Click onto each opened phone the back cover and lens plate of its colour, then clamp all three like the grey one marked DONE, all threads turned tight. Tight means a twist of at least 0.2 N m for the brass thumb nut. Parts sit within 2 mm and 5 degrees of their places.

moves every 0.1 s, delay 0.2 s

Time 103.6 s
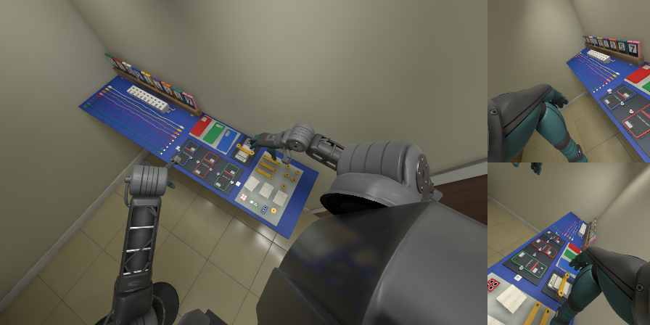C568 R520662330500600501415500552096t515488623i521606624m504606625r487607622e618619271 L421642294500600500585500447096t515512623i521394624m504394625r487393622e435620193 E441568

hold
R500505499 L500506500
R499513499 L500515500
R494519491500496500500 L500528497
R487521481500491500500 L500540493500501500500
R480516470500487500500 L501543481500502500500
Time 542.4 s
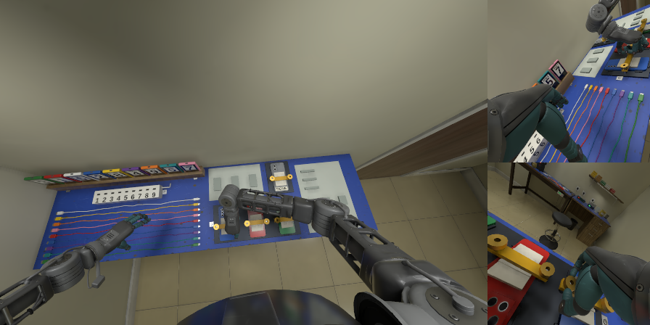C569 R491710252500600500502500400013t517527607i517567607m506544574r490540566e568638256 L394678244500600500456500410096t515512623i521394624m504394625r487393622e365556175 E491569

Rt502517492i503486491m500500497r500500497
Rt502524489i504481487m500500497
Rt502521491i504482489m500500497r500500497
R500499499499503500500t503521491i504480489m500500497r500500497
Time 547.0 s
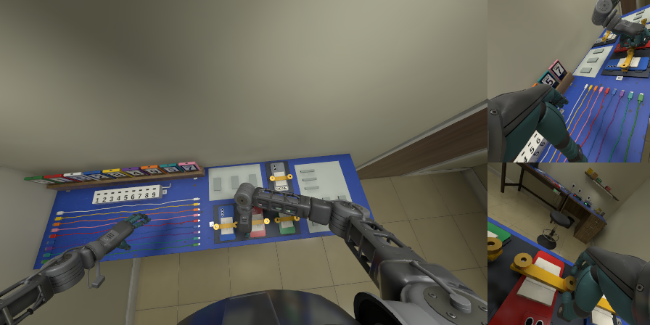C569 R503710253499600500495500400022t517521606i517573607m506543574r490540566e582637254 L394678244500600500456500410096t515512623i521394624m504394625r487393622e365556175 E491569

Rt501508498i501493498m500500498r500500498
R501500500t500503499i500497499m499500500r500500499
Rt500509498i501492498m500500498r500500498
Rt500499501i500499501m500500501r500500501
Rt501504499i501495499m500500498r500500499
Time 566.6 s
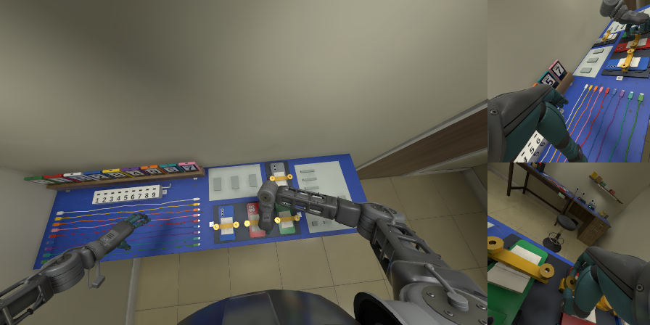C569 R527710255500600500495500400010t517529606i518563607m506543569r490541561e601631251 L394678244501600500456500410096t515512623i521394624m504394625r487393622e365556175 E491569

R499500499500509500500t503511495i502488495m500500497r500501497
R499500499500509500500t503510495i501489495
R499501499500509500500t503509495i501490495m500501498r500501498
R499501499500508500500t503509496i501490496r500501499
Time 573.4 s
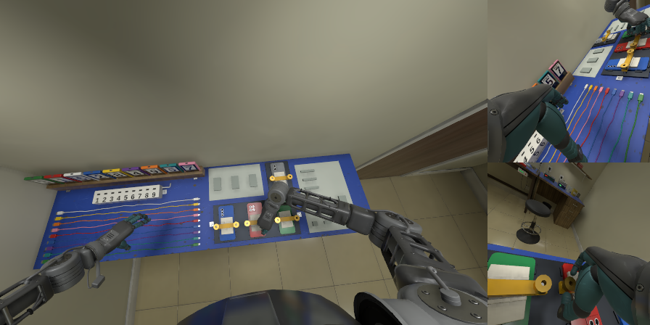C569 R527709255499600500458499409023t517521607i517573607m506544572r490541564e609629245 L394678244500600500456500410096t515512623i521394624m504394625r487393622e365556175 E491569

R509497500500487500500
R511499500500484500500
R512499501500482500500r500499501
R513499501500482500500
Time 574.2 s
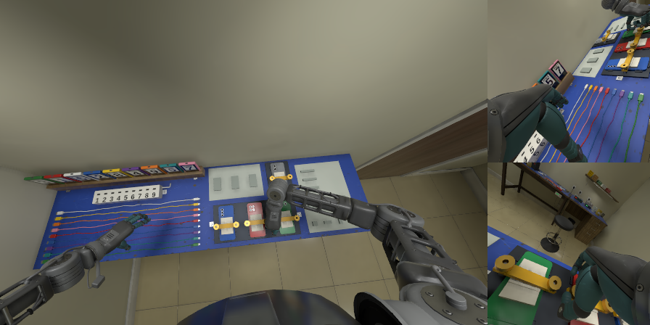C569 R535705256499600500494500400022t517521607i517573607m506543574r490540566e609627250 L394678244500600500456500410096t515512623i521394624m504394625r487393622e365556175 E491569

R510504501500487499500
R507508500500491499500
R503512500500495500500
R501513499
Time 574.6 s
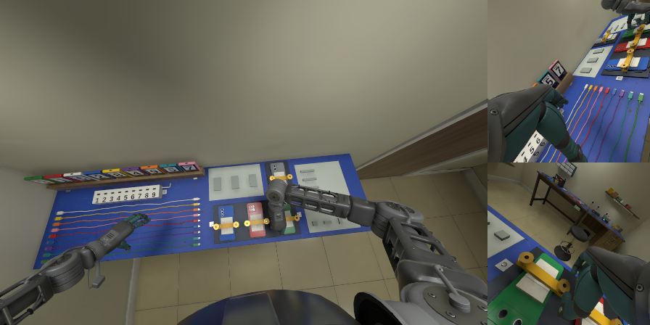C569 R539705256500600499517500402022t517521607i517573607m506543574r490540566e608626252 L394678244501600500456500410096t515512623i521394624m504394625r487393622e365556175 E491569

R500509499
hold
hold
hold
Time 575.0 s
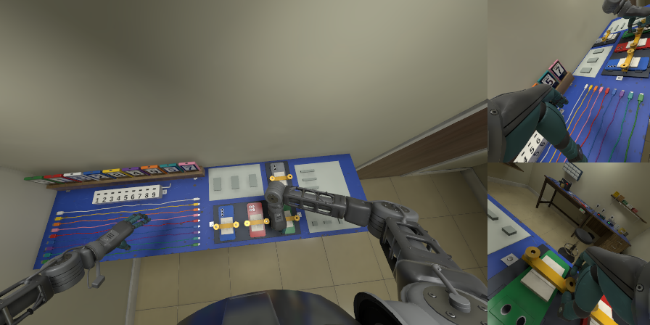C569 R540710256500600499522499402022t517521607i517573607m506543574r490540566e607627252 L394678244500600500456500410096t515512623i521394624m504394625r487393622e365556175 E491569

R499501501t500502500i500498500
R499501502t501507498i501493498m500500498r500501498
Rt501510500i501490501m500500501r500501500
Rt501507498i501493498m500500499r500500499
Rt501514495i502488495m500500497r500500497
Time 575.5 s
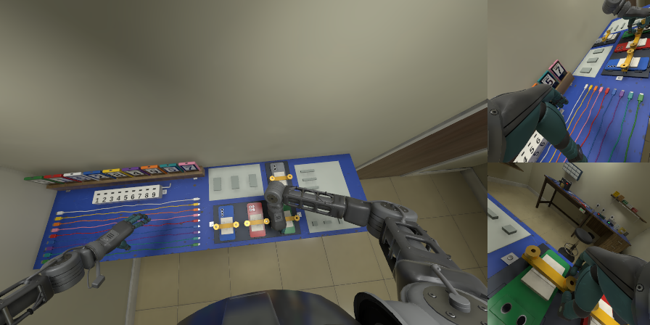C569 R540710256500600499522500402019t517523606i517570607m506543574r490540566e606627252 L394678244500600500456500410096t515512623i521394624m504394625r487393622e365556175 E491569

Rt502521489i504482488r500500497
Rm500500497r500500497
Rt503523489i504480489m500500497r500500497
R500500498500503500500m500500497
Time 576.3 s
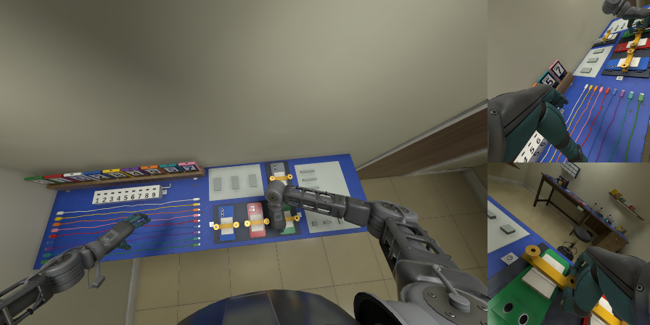C569 R540710257500600500517500401009t517530606i518565606m506544567r490541560e607627252 L394678244500600500456500410096t515512623i521394624m504394625r487393622e365556175 E491569

R501500499500509500500t502516492i500486493m500501498r500501498
R500500499500508500500t503515493m500501498
R499500499500508500500t504514493i502487494r500501499
R499500499500509500500t504514494i502488495m500501499
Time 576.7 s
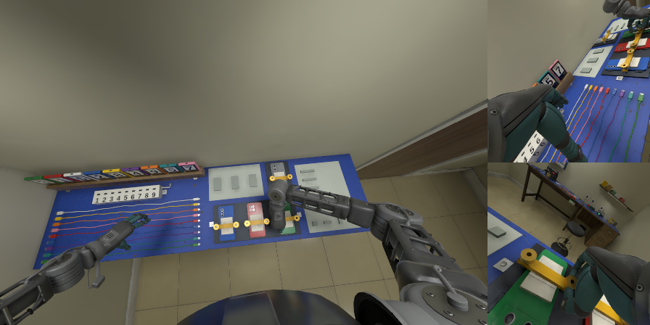C569 R540710257500600500505500400009t515530606i518564607m506544564r490542557e609626250 L394678244501600500456500410096t515512623i521394624m504394625r487393622e365556175 E491569

R499500499500509500500t505513494
R499500499500509500500i502489495
R499500499500509500500
R499500499500509500500
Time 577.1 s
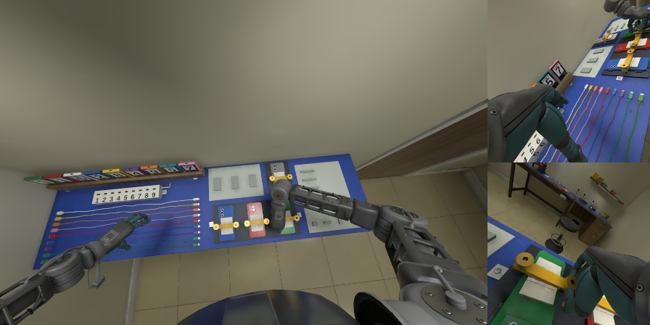C569 R540710257500600500494500400010t515530606i518564607m506545563r490543556e611626249 L394678244501600500456500410096t515512623i521394624m504394625r487393622e365556175 E491569

R499500499500508500500t505512495
R499500499500505500500
hold
hold
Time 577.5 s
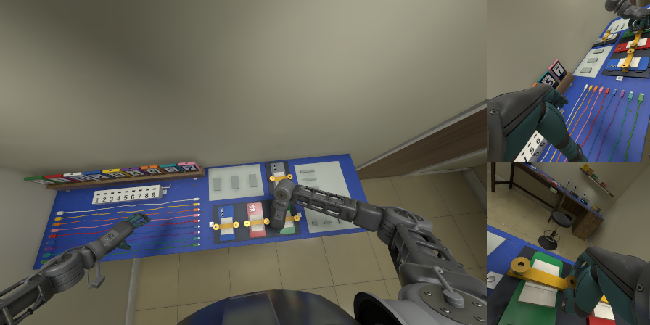C569 R540710257500600500482500402010t515530606i518564607m506545562r490543556e612626247 L394678244501600500456500410096t515512623i521394624m504394625r487393622e365556175 E491569

R499501499500504500500
R499501499500508500500
R500500499500509500500
R500500499500509500500
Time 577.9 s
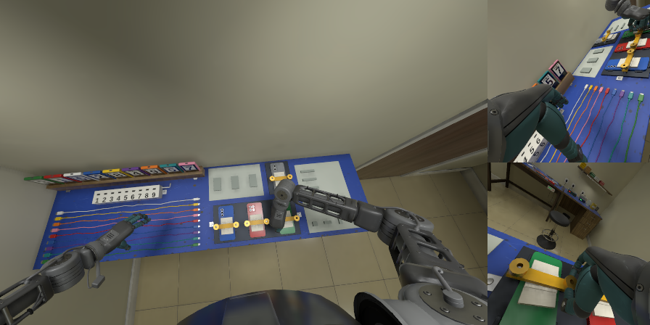C569 R540710257500600500479500402011t515529606i518564607m506545562r490543556e613626247 L394678244501600500456500410096t515512623i521394624m504394625r487393622e365556175 E491569

R499500499500509500500
R499500499500509500500
R499501499500509500500t506513494
R500501499500509500500
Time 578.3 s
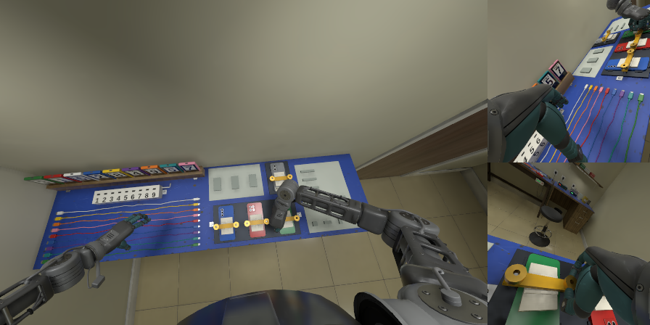C569 R540710257500600500468500405011t515529606i518564607m506545562r490543556e615625245 L394678244501600500456500410096t515512623i521394624m504394625r487393622e365556175 E491569

R502500498500509500500
R502500498499509500500
R502500498499509500500
R502500498500509500500
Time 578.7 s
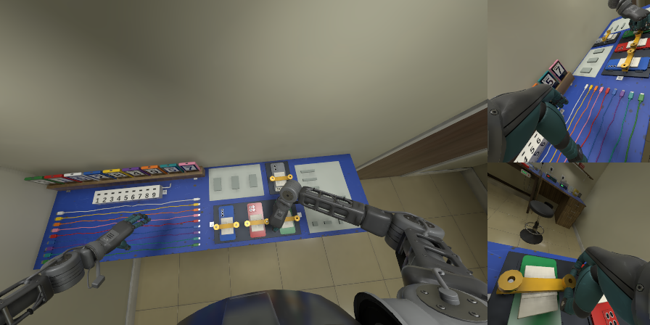C569 R539710257500600500456500410010t516529606i518564607m506545562r490543556e617624243 L394677244500600500456500410096t515512623i521394624m504394625r487393622e365556175 E491569

R503500497500509500500
R503501497500508500500i502490496
hold
R503500497500502499500
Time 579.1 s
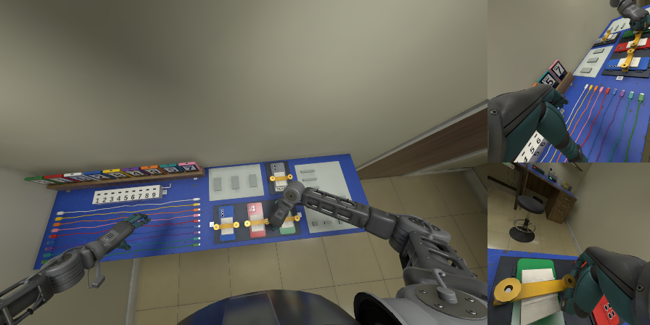C569 R539710258499600500446499416010t515530606i518564607m506545562r490543556e619623241 L394677244500600500456500410096t515512623i521394624m504394625r487393622e365556175 E491569

hold
R502501497
Rt505509496i500493497
Rt502503499i500497499
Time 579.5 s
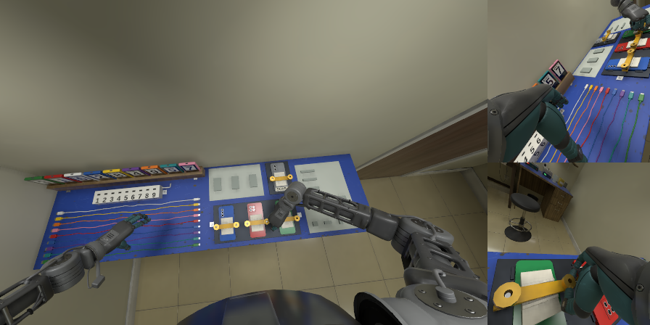C569 R539710258500600500442500418010t515530606i519564607m506545562r490543556e619623240 L394677244500600500456500410096t515512623i521394624m504394625r487393622e365556175 E491569

Rt500499500i500501500
Rt500496501i501503500
Rt500495500i500505500
Rt502492500i499507500m500499505r500498504
Rt503493500m500498507r500499505
Rt503496500i499503500m500499508r500499505
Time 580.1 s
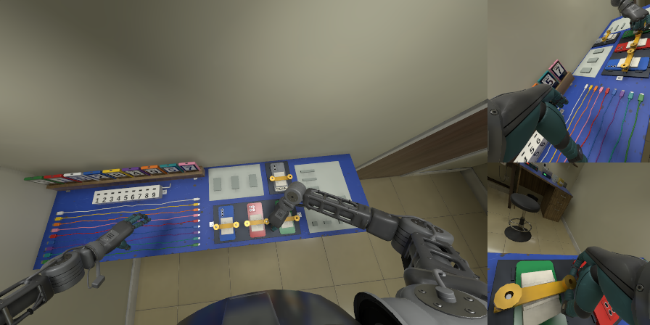C569 R539710257500600500442500418015t514526607i518567607m506545563r490543556e619623240 L394678244500600500456500410096t515512623i521394624m504394625r487393622e365556175 E491569

R501500501500498500500t501500500m500500506r500499506
R501500500500484501500m500500505r500499505
R500500499500469501500t500501500
R499500500500461500500
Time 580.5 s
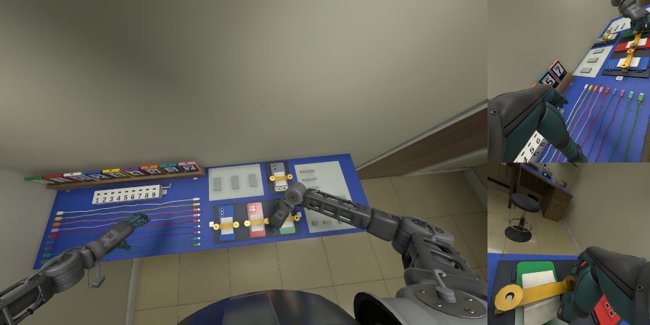C569 R540710257500600500443500418023t517520607i517573607m506544571r490541562e619623240 L394678244500600500456500410096t515512623i521394624m504394625r487393622e365556175 E491569

R500499500500462500500r500500501
R500499500500476500500
R500500500
hold
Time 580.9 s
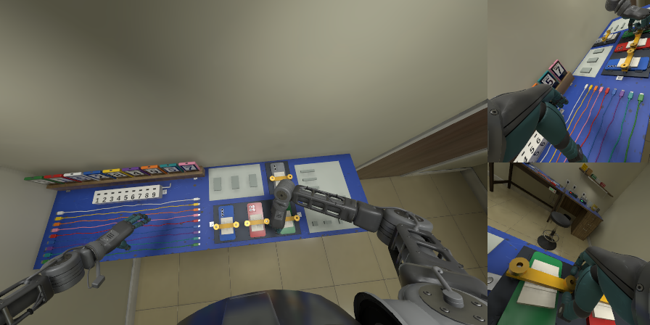C569 R540710257499600499489499401022t516521607i517573607m506543574r490540566e612626248 L394678244500600500456500410096t515512623i521394624m504394625r487393622e365556175 E491569

hold
Rt500502500i499499501
R501500499t500505499i500496499m500500499r500500499
Rt501505500i500496500m500500501r500499500
Rt501509500i501495500r500499500
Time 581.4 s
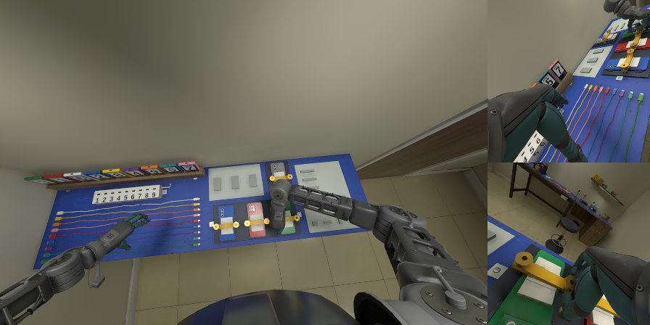C569 R540710257500600499496499400022t516521607i517573607m506543574r490540566e610626249 L394678244500600500456500410096t515512623i521394624m504394625r487393622e365556175 E491569

Rt500501500i500496501m500500501r500500501
Rt500496500i501496501
Ri501495500
Rt501507497i502492496m500500498r500500498
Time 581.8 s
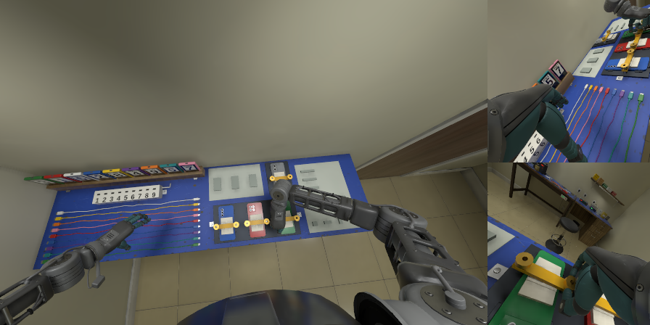C569 R540710257500600500496500400013t517527607i517567608m506543575r490540566e610626249 L394678244500600500456500410096t515512623i521394624m504394625r487393622e365556175 E491569

Rt502520492i503484490m500500497r500500497
Rt503526488i504480486m500500497r500500497
R500499500t502522490i503481488m500500497r500500497
Rt502521491i503481490m500500497r500500497
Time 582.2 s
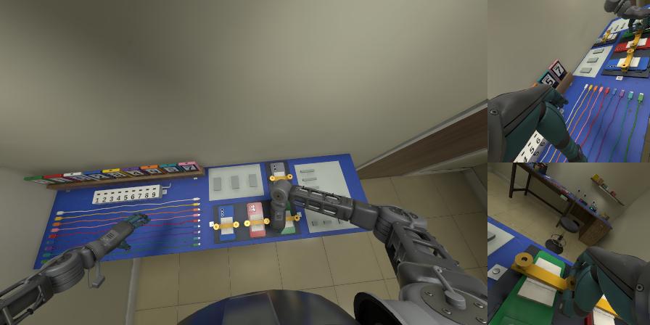C569 R540710257500600499496499400011t517527606i519562607m506543573r490540565e610626249 L394678244500600500456500410096t515512623i521394624m504394625r487393622e365556175 E491569

R500499499500503500500t502519492i503482491m500500497r500500497
R500499499500506500500t502517492i502483491m500500497r500500497
R500499499500508500500t502515493i502485492m500500497r500501497
R500500499500508500500t502513494i502487494m500500497
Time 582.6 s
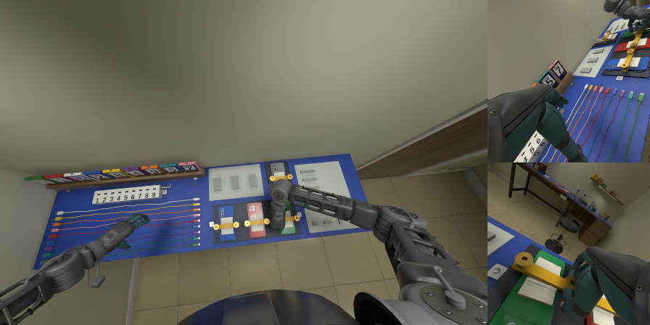C569 R540710257500600499494499400010t517529606i519563607m506544569r490540561e611626248 L394677244500600500456500410096t515512623i521394624m504394625r487393622e365556175 E491569

R499500499500508500500t502512494i501488494m500500497r500501497
R500500499500508500500t502510495i499489495m500500497r500501498
R499500499500508500500t502509495i501490495m500501498
R499500499500509500500t503508496i502491496m500501498r500501499
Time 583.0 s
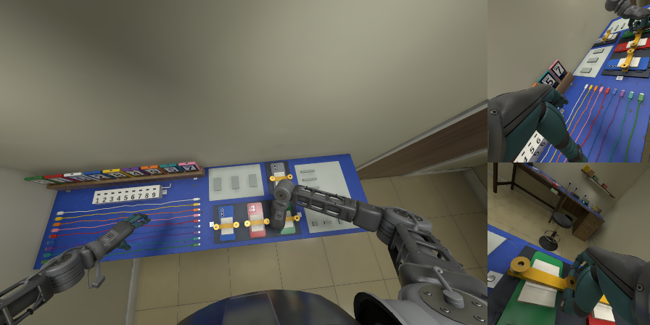C569 R540710257500600500483500401010t516529607i518563608m507544566r490541558e612626247 L394678244500600500456500410096t515512623i521394624m504394625r487393622e365556175 E491569

R499500499500509500500m500501499r500501499
R499500499500509500500
R499500499500509500500
R499500499500509500500
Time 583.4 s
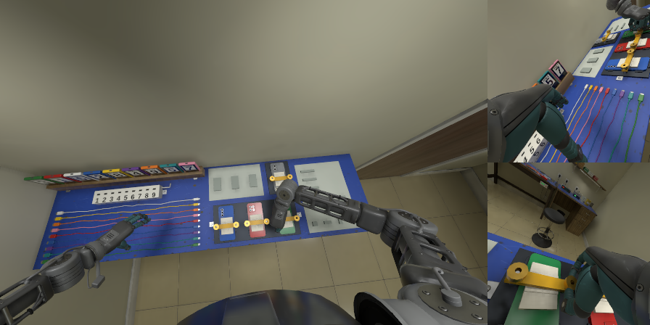C569 R540710257500600500472500404011t515529607i519564608m507545563r490542556e614625245 L394678244501600500456500410096t515512623i521394624m504394625r487393622e365556175 E491569

R499500499500509500500
R499500499500508500500
R499500499500506500500
hold
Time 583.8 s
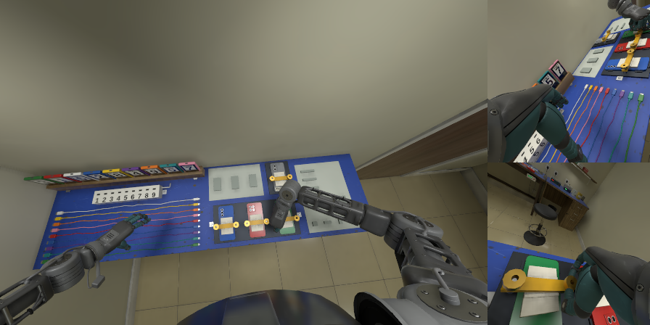C569 R540710257500600499461500408011t514529607i519564608m507545563r490543556e616624243 L394678244501600500456500410096t515512623i521394624m504394625r487393622e365556175 E491569

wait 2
Rt501504498i500495498
Rt500499500i500499500
Rt500498500i500502500
Rt499496500i500504500
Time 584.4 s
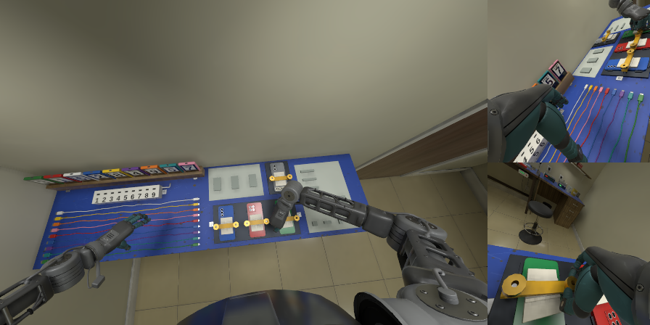C569 R540710257500600499456500410011t517529607i519564608m507545563r490543556e617624242 L394678244501600500456500410096t515512623i521394624m504394625r487393622e365556175 E491569

Rt499492500i499509500m500499503r500499502
Rt499492500i498508500m500500506r500499505
Rt500495500i498505500m500500506r500499506
Rt501500500m500500506r500499506
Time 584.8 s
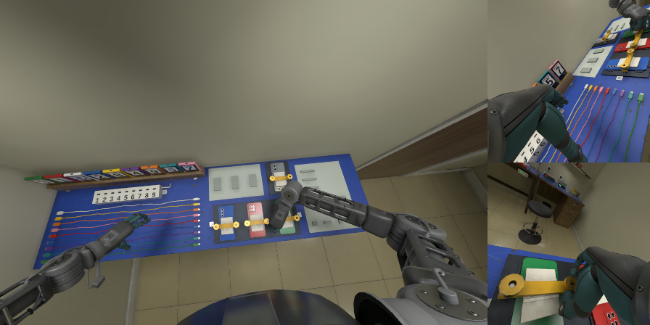C569 R540710257500600499456499410020t516522607i518570608m507544564r490542557e617624242 L394678244500600500456500410096t515512623i521394624m504394625r487393622e365556175 E491569

R500500500500493500500i500499500m500499505r500499505
R500500500500482501500t501502500m500499504r500499504
R500500500500474501500m500500503
R500500500500472500500
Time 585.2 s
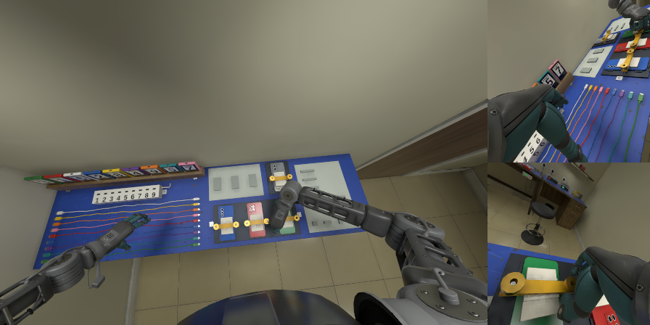C569 R540710257500600499462499407023t516520607i517573608m507544572r490541564e616624243 L394678244501600500456500410096t515512623i521394624m504394625r487393622e365556175 E491569

R500500499500478500500
R500500500500489500500
hold
hold
